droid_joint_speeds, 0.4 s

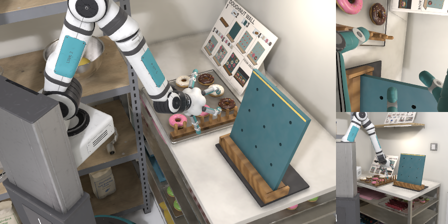R joints 57 17 141 -61 -45 85, 454 -312 195, 84 -14 -52, 9 -92 39, 95, tips 0 -61 147, 113 -37 129, 31 43 147, -30 42 147, -112 -36 130. Torso joints 734. Base. Camera -563 -835 1146, 62 43 -66, 54 -84 -3

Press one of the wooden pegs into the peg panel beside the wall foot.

[-0.35, -0.20, 0.09, 0.50, 0.65, -0.66, 0.61, 0.000, 0.027, 0.000, 0.000, 0.000, 0.000, -0.020, -0.029, 0.000, 0.020, -0.028, 0.000, 0.000, 0.000, 0.000, 0.000, 0.000, 0.000, 0.000]
